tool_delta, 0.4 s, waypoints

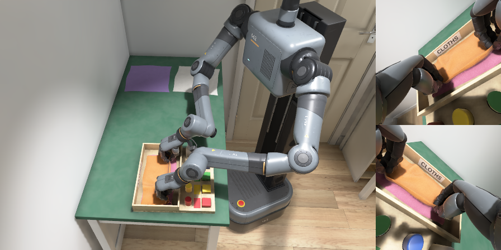R -77 1013 772, 1 100 -1, -100 1 1, 0, tips 17 43 122, 24 57 124, 6 60 124, -13 53 121. L -81 1014 611, -1 100 0, 100 1 -2, 0, tips 15 -43 121, 24 -55 124, 6 -55 124, -13 -51 121. Base. Camera 1051, 0 72 69, 100 0 0

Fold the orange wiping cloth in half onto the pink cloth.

R500497504500500500500t504527486i498481492m500491496r500501500 L500504504500500500500t506474486i498517492m500508496r500499500 B500500500
